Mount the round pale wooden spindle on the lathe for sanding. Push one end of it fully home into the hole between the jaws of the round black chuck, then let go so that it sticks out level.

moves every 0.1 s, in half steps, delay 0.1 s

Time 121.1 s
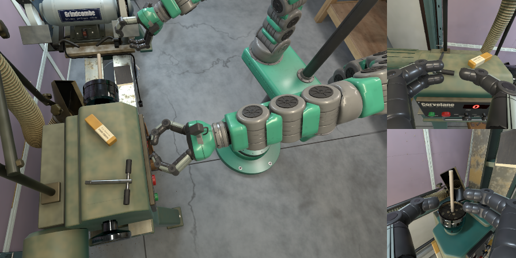C565 R457657404422557475556582512035t500473630i512525631m488525631e561593452 L490632298405525482482500598022t500520629i512481630m488481631e617601328

hold
L501500498
hold
hold
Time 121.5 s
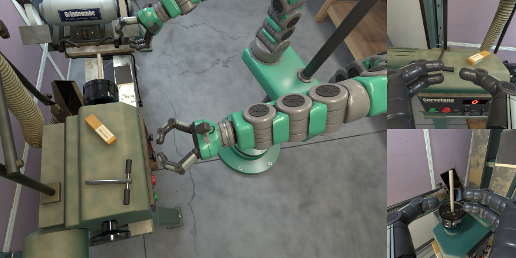C565 R457657404422557475556582512035t500473630i512525631m488525631e562593452 L492631298405526483482500598022t500520629i512481630m488481631e617601328

hold
hold
hold
hold
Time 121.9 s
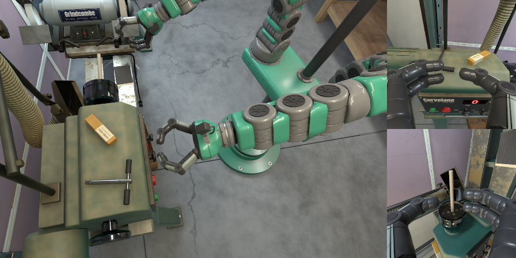C565 R457657404422557475556582512035t500473630i512525631m488525631e562593452 L492631298405526483482500598022t500520629i512481630m488481631e617601328

hold
hold
hold
hold
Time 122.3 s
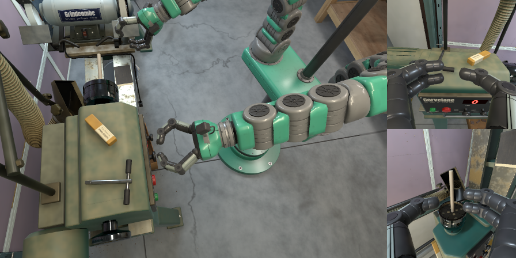C565 R457657404422557475556582512035t500473630i512525631m488525631e562593452 L492631298405526483482500598022t500520629i512481630m488481631e617601328

done
